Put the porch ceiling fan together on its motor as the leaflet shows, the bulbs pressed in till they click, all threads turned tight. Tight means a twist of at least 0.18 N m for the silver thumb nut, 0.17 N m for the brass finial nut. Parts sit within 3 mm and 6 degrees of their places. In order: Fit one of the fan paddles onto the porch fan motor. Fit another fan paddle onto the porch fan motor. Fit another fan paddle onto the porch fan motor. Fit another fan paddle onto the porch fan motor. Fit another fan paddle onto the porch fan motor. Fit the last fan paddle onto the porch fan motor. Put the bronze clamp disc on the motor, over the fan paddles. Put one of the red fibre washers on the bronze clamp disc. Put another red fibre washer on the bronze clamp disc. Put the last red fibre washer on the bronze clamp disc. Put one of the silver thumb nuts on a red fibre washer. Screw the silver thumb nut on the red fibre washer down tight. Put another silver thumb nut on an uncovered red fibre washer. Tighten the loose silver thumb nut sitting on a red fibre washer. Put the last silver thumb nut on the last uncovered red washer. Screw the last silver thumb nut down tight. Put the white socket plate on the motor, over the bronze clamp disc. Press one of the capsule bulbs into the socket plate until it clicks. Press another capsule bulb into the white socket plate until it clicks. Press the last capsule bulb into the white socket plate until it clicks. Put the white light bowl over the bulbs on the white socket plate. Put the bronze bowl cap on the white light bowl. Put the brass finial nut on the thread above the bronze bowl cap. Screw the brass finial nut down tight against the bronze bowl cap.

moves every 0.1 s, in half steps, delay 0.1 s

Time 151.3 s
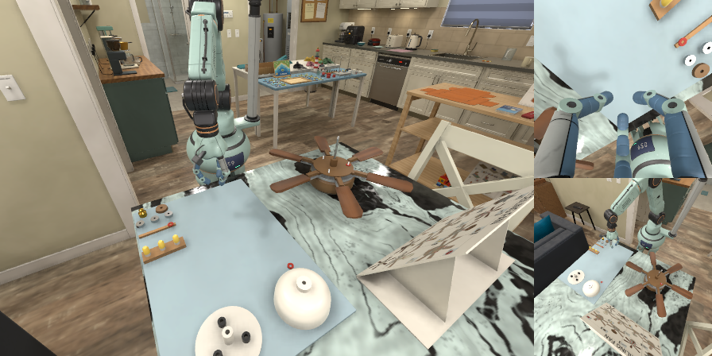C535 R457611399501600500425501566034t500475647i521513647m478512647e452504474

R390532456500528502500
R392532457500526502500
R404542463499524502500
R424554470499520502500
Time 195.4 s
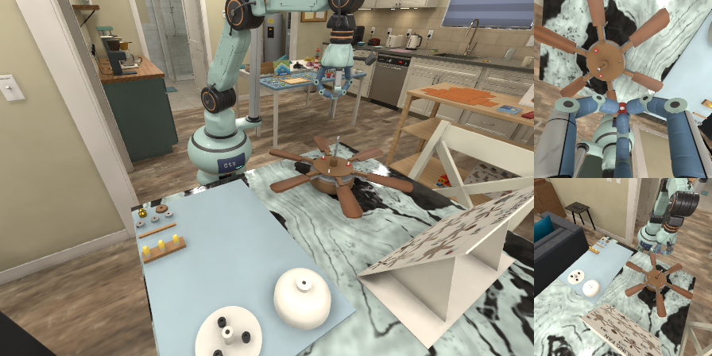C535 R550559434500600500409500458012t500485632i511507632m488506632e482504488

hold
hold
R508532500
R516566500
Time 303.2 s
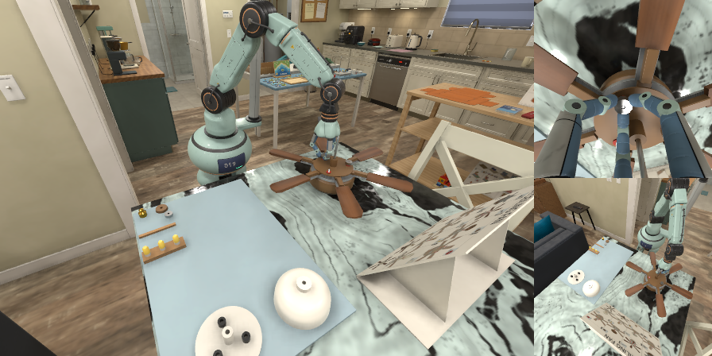C535 R556623459500600500592500461019t500483645i515509645m485509645e493509490

R500498500500524500500
R500498500500528500500
R500498500500528500500
R500498500500528500500i469486478m525481480
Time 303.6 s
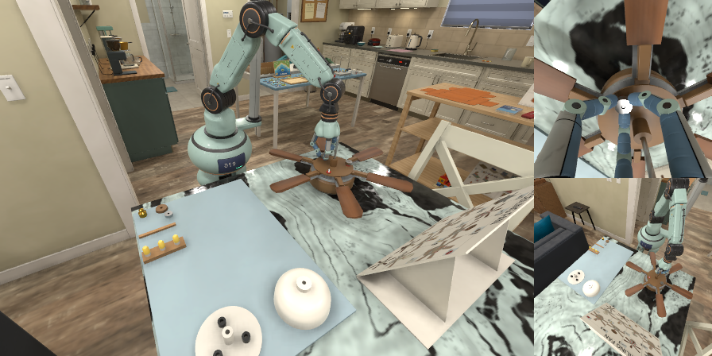C535 R556623459500600500584500446019t500483645i517507645m487511645e493509490

R500498502500526500500
R500498502500524500500i467488478m523479481
R500498502500526500500
R500498502500526500500
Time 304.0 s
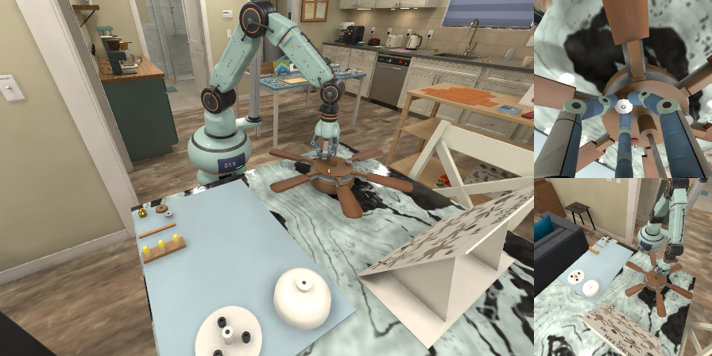C535 R556623459500600500573500431019t500483645i517506646m488511645e493509490

R500498502500524500500i467489478m522478481
R502498501500522500500
R502498501500522500500i466490477
R500498500500522500500
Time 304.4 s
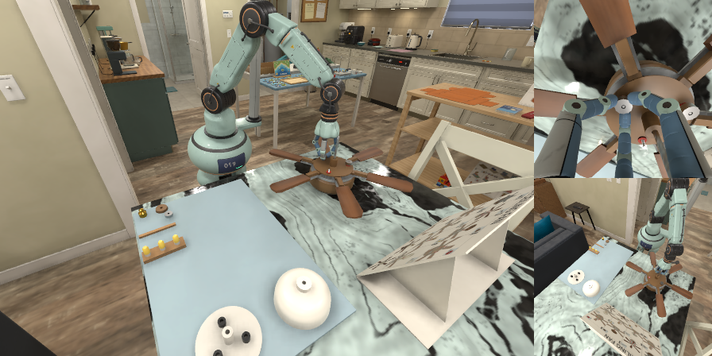C535 R556623459500600500560500420019t500483645i517506646m487511645e493509490

R500498500500520500500
R500498500500518500500i466491477m521477480
R500498500500518500500
R500498500500518500500t501522487i465492477m521475480
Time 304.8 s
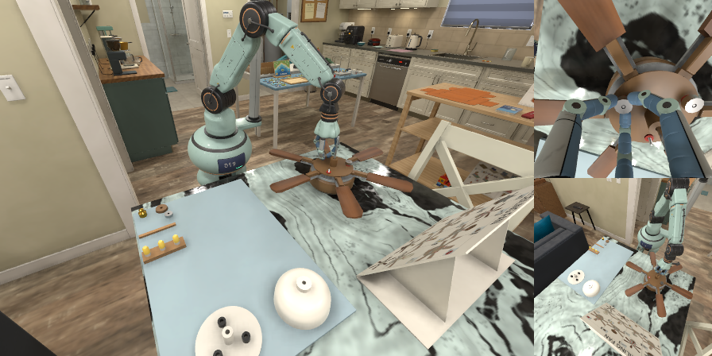C535 R556623459500600500548500412019t500483645i517506645m487512645e493509490

R500498500500516500500
R498498499500514500500i467494479m522474480
R498498499500512500500
R498498499500510500500t501522487i467495479m521472479
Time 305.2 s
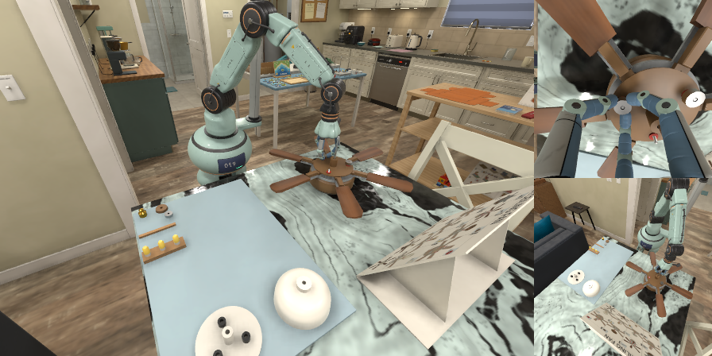C535 R556623459500600500538500408018t500483645i516505645m486512645e493509490

R498498499500508500500
Rt501522487i466496479
hold
Rt501522487i466497479m521471478
hold
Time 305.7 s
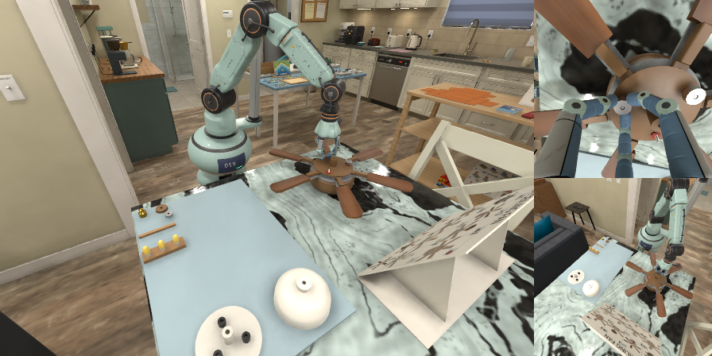C535 R556623459500600500535500406018t500483645i515505645m486512645e493510490

Rt501522487i466498479m520470478
hold
Rt501523487i472490481
Rt501524486i492483493m523478480
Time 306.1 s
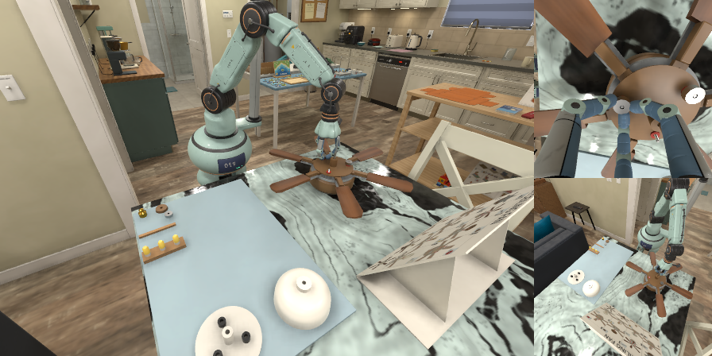C535 R556623459499600500535501406018t500482645i499517639m484506644e493510489

Rt500521488i503486501m521504492
Rt500521488i502488500
Rt500522487i497489496m523503490
Rt500522489i494491495m522501490
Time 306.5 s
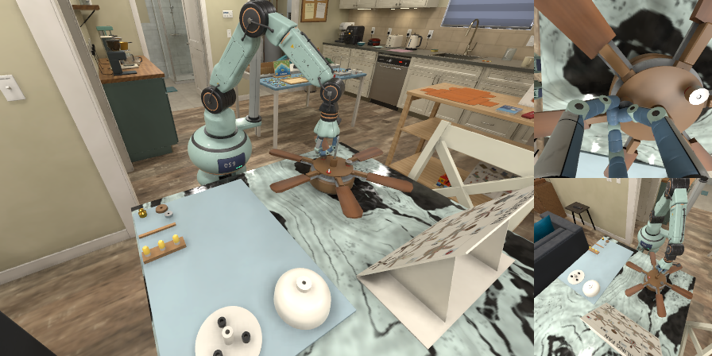C535 R555623460499600500534501406008t500486645i492502634m491489637e493509490

Rt500514493i501495500m516504495
Rt500500499i517504508m500513504
Rt500489500i529511511m488520508
Rt500488500i528513511m484523508
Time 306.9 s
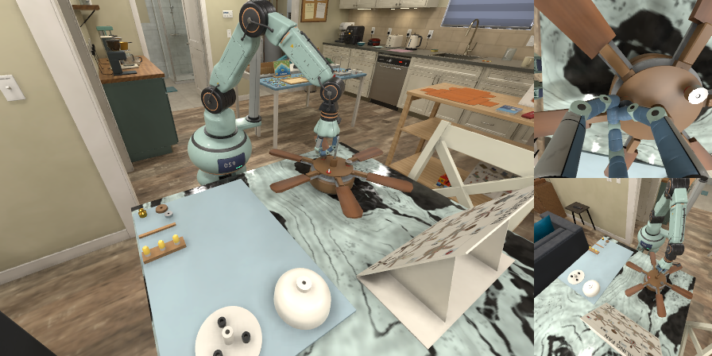C535 R556622460499600500534501406007t500486646i494502636m491489639e493509490

Rt500489500i529513510m482525508
R503510497t500495500i528513509m485521505
Rt500499500i530515509m497507501
Ri531516510m503500500
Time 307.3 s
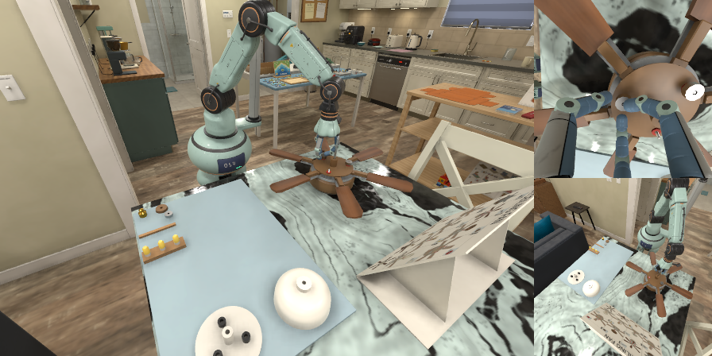C535 R556622459500600500534500406028t500473646i509506639m474514647e493509490

R504510499500496500500i531516510m505497500
R504508499500492500500i531516509
R504500499500490502500i531516509m502498500
R500482500500490502500i495498499
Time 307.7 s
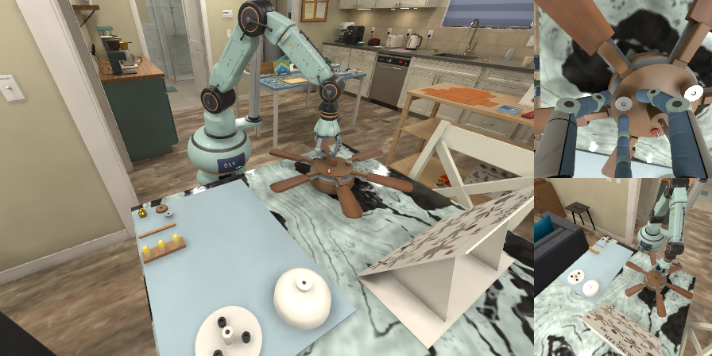C535 R556622459500600500537500407046t500474646i534518649m477514647e493509490

R498472500500490500500i483492497
R498470500500490500500i481491497
R500470500500490500500
R502470500500492500500i495497499
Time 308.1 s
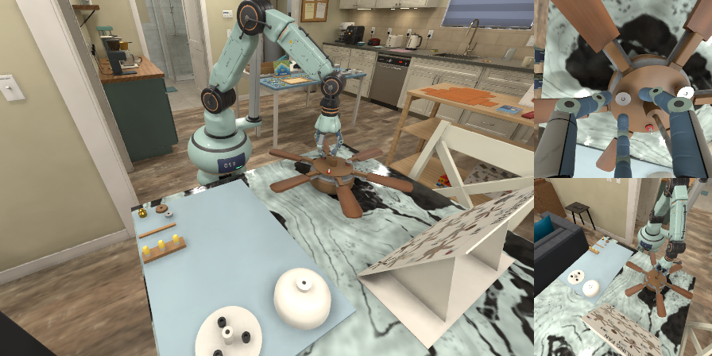C535 R556617459500600500544500410040t500474646i528516647m478513647e491507491

R500482500
R500494500500498500500
hold
R500500500
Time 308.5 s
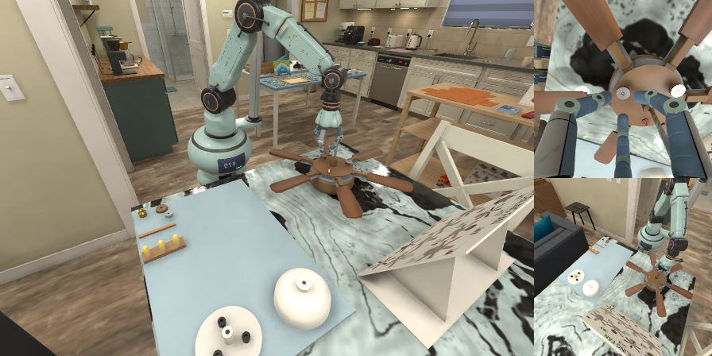C535 R556613459500600500547500412036t500474646i523513647m478513647e489506492

Rm502499499
R500500500500492500500t500504499i494497498m506496498
R500500500500484500500t500500501i499500500m501499500
R500500500500476500500t500505498i493496497m507496497
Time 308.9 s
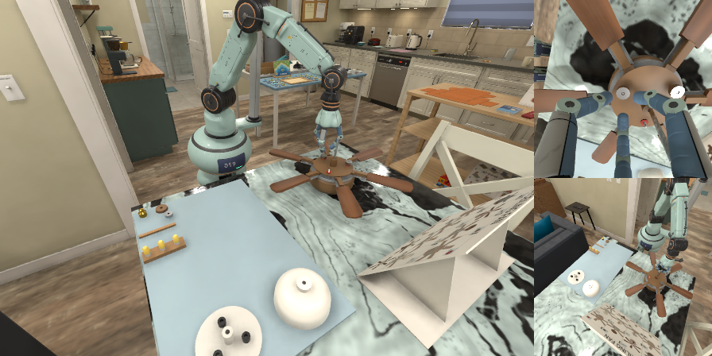C535 R556613459500600500551500414031t500475646i520512646m481511646e489506492

R500500500500472500500t500500501i501501501m498501501
R500496500500474500500
R500494500500476500500t500498501
R500494500
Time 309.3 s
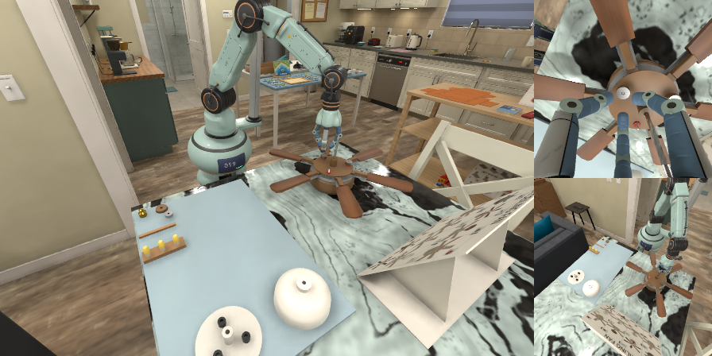C535 R556612459500600500567500425031t500476647i520512646m480511646e489506492

R500498500500496500500
hold
hold
R500488500i501500500m499501500
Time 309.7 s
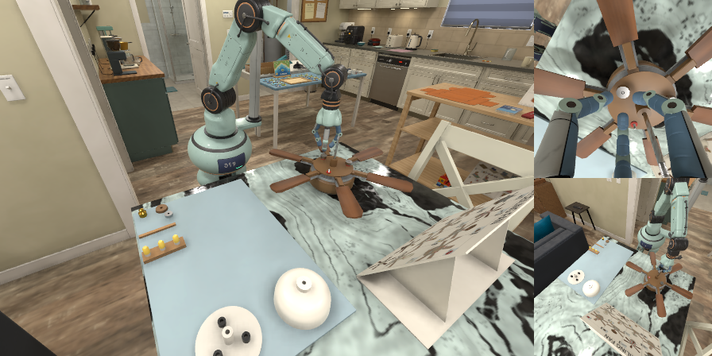C535 R556612459500600500570500428032t500475647i521512646m479512647e489506492

R500474500
R500448500
R498424500
R496410499
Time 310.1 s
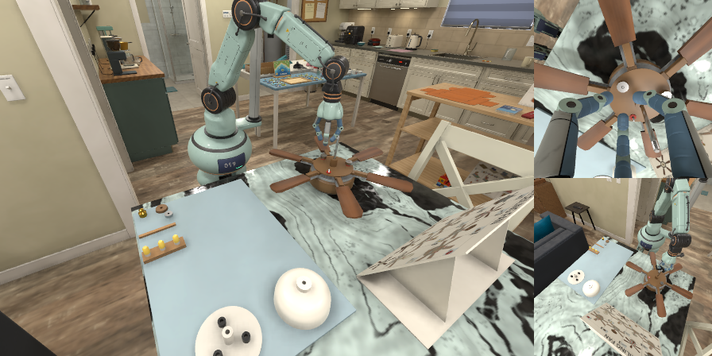C535 R556603459500600500570500428033t500475647i521512647m479513647e487504493

R489412497500502500500
R458436482500510500500
R425468464500518502500
R403498452500522502500
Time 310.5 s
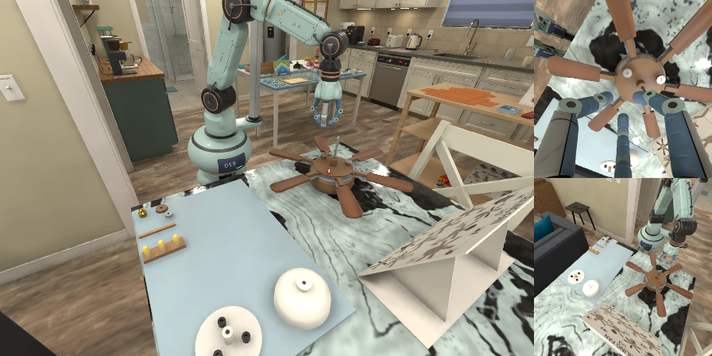C535 R549588456501600500566500425034t500475647i522512647m479513647e479499496

R394518451500524500500
R393526451500526500500
R393528451499526502500
R393528451499524502500
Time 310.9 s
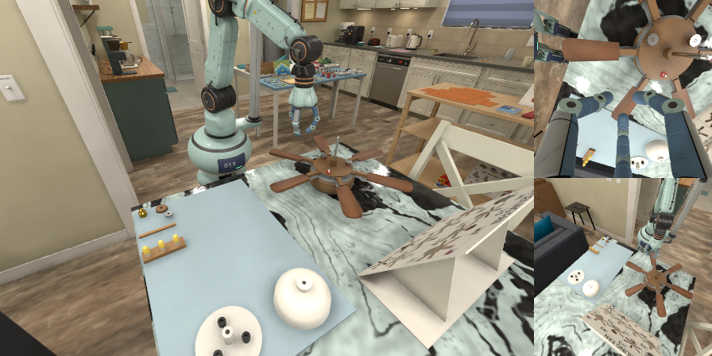C535 R526591445501600500550500414034t500475647i522512647m479513647e467495498

R392528449499524502500
R392528449499526502500
R393530451500526502500
R390530450500524502500
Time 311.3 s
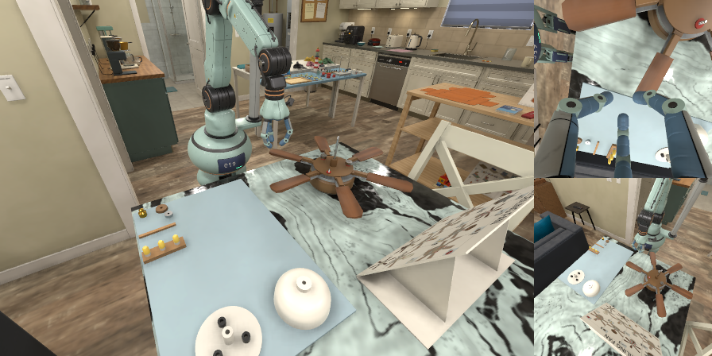C535 R502598435501600500533500406034t500475647i522512647m479513647e461494499

R392528449499524502500
R392528449499524502500
R392528449499524502500
R390530450499526502500
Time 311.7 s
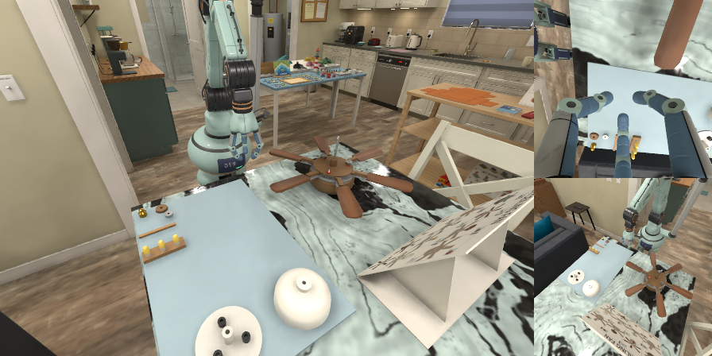C535 R479604424501600501515501401034t500475647i522512647m479513647e457494495

R392530449499526502500
R392528449499524502500
R390528450499524502500
R390530450499524502500
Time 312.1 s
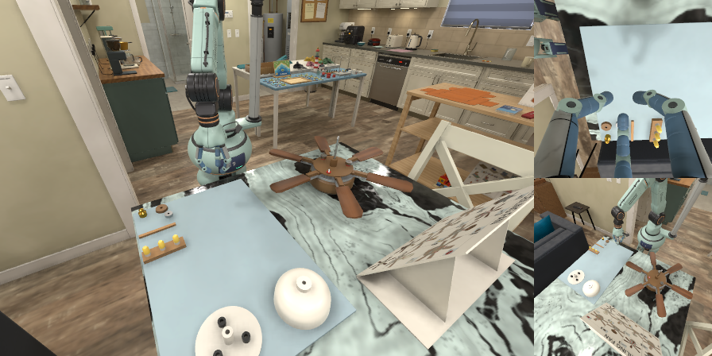C535 R455610414501600501496501400034t500475647i522512647m479513647e454497486

R392530447499524502500
R392530447499526502500
R393532451499526502500
R404544456499522502500
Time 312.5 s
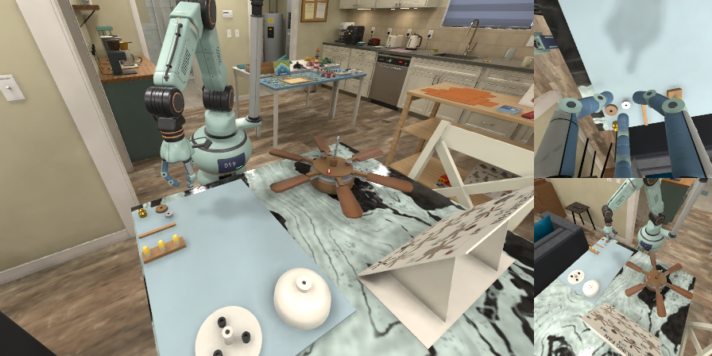C535 R431616403501600500477501403034t500475647i522512647m479513647e446503474

R422554462499516502500
R455556476499510502500
R485550491
R500530498
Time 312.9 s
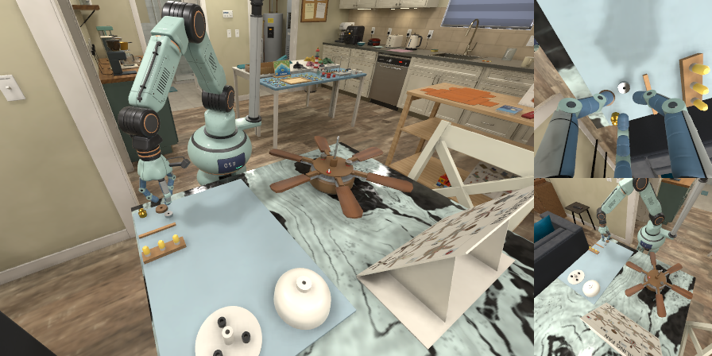C535 R417627397500600500467500406034t500475647i522512647m479513647e438511463

R502512500500500500500
R500502500
hold
R500504500
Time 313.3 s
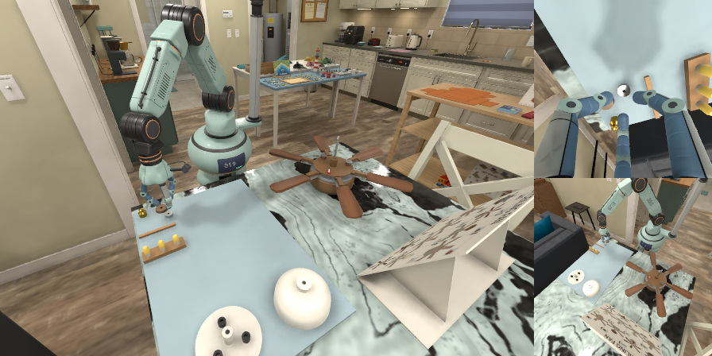C535 R417630397500600500466500406034t500475647i522512647m479513647e438513461

R500522498
R500540498
R500548498
R500544500
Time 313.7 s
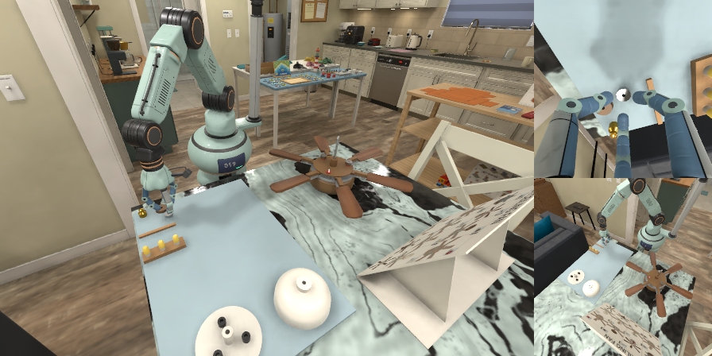C535 R417635396500600500466500406034t500475647i522512647m479513647e437515458

R500534500
R500524500
R500514500
hold
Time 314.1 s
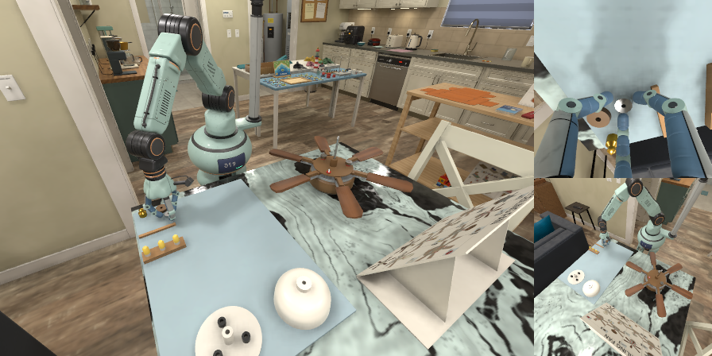C535 R417642396500600500466500406034t500475647i522512647m479513647e436519455

hold
Rt500505500i496498500m504497500
hold
Rt500505500i496498500m504497500
Rt500505500i496497500m505497500
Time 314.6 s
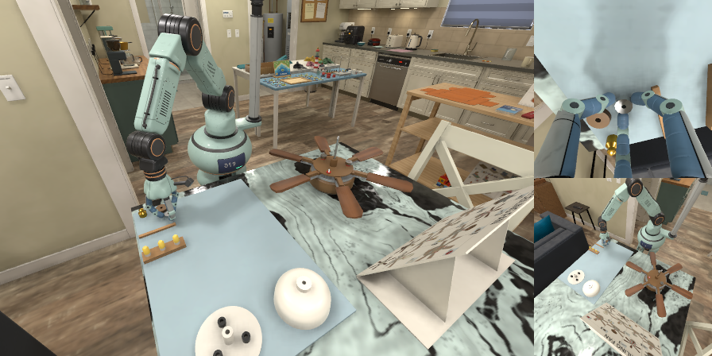C535 R417642396500600500467500406026t500479647i519511647m481511647e436519455

Rt500505500i496497500
Rt500501499i499499499m501499499
Rt500504498i494497497m505497497
Rt500507496i490494495m509495495
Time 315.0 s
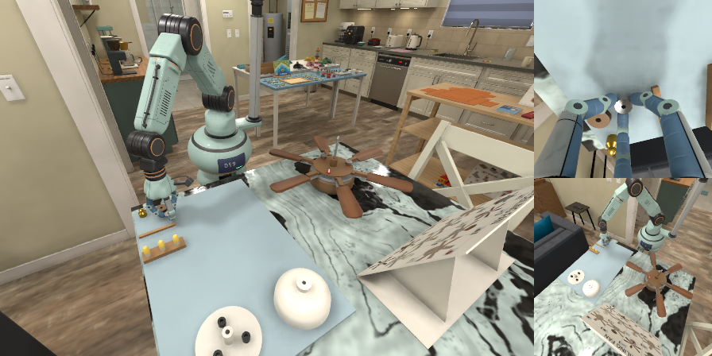C535 R417642396500600500467500406023t500481647i517510647m483510647e436519455

Rt500509496i489494494m511494494
Ri490494495
hold
Rm510495495
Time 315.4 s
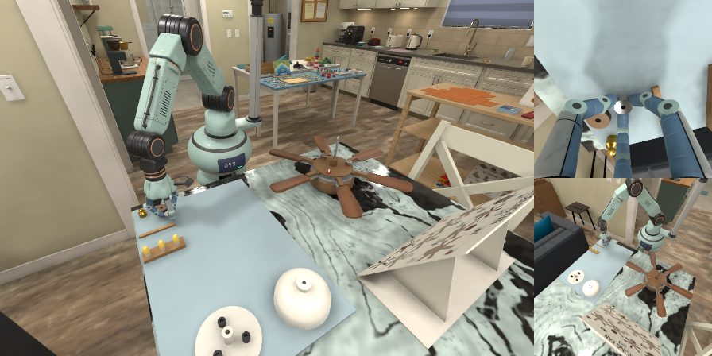C535 R417643396500600500467500406020t500482646i516510646m484509646e436519454

hold
R500498500
R500488500
R502474501500498500500
R513450503500490500500
R529432507500478500500
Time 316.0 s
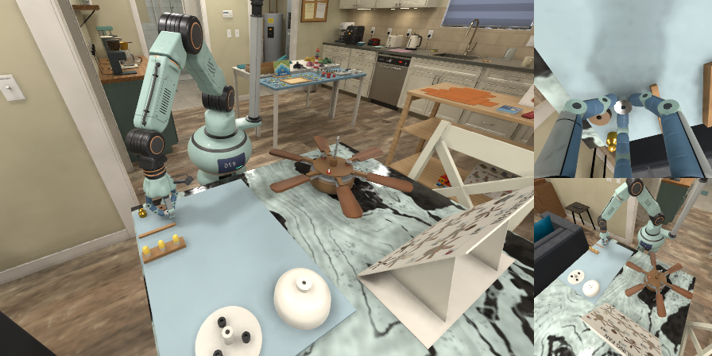C535 R417640396500600500467500406020t500482646i516510646m484509646e437517456

R560432516500456500500
R588446523500434500500
R606456527500420500500
R609462530500416500500
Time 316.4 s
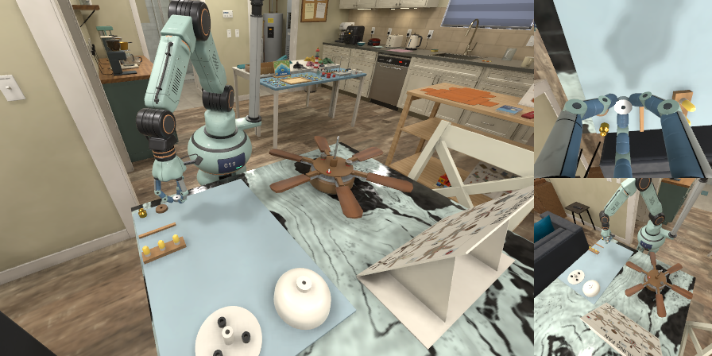C535 R430626400500600500499500400020t500482646i516509646m484509646e444509465

R609464530502416500500
R611464530502416500500
R611464530502416500500
R609464530500418500500
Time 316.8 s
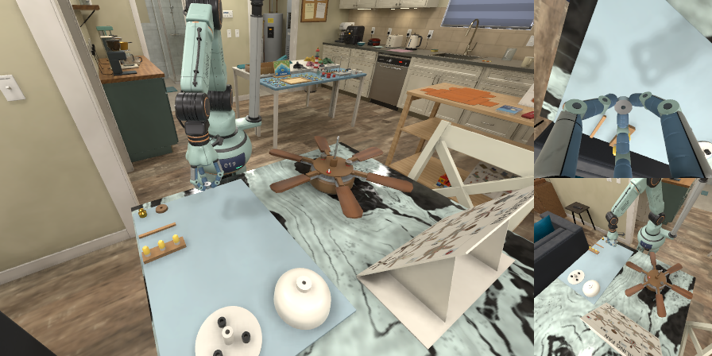C535 R454618406500600500560500420020t500482646i516509646m484509646e453503475

R611464530500416500500
R611466530502416500500
R611464530501416498500
R609464530501418498500
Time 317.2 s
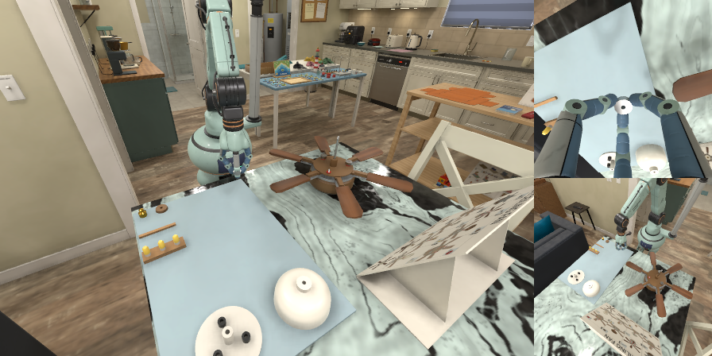C535 R478610413499600500596501472020t500482646i516509646m484509646e460500482

R611464531502416500500
R611464530500416500500
R611464530500414498500
R611464530501416498500
